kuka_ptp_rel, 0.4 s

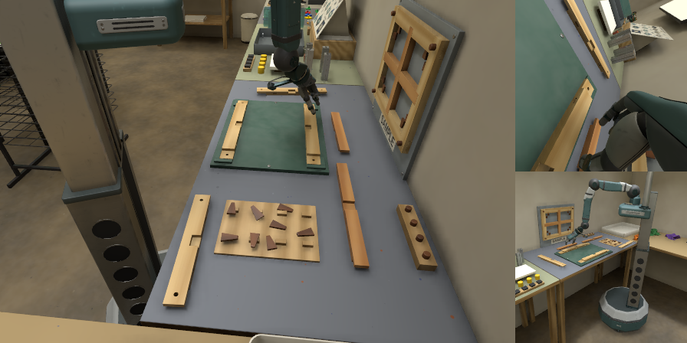R joints -19 78 97 -40 -42, 585 172 878, 38 -30 -88, 62 79 0, 36, tips 16 12 124, 15 81 125, 6 44 74. Torso joints 897. Base. Camera 81 -714 1366, 25 75 -62, 95 -31 1

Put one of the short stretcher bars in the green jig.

PTP_REL {A1 0.08, A2 0.07, A3 -0.14, A4 0.09, A5 -0.04}
GRIP(35.7)
SET_base({forward -3.7, left -0.4, turn_left 11.15})
